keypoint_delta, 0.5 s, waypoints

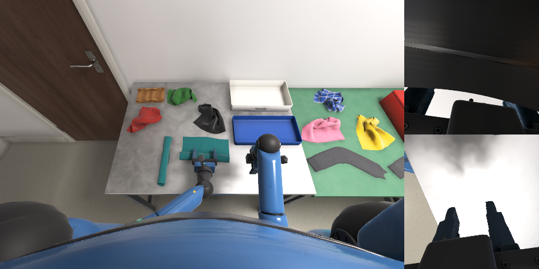R 225 772 276, 0 100 0, 2 0 100, 40. L 13 837 382, 2 37 93, -100 -1 2, 88. Base. Head 0 60. Camera 865, 0 87 50, 100 0 0

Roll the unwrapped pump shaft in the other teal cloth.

R500500501500500504500501495 L500507520500503499500500500 B500500500
